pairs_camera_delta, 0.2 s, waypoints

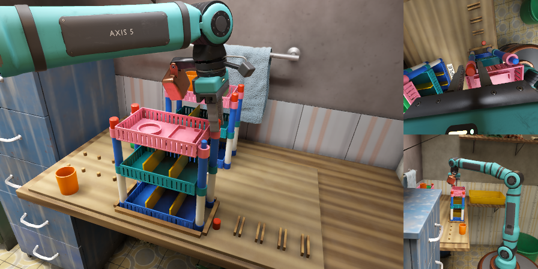R 37 -27 642, 11 89 43, -32 45 -83, 30. Camera 563, 5 -88 -48

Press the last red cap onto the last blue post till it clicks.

position x=+2 y=-21 z=-12 rotation rx=-0.4 ry=+0.6 rz=+0.0
